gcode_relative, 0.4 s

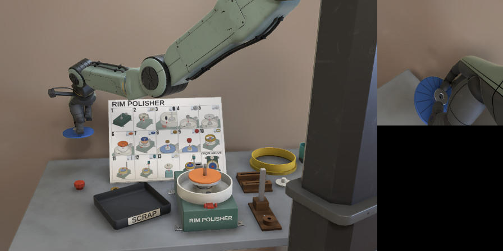R 842 185 146, 0 0 -100, 98 -22 0, 15, tips 23 33 128, 23 79 131, 8 55 76, -13 52 67. Base. Camera -481 570 643, 80 -50 -34, -53 -85 1

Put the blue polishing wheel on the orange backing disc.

G91 G1 X0.2 Y0.2 Z6.9 A0.0 B0.0 C0.0 S0.0
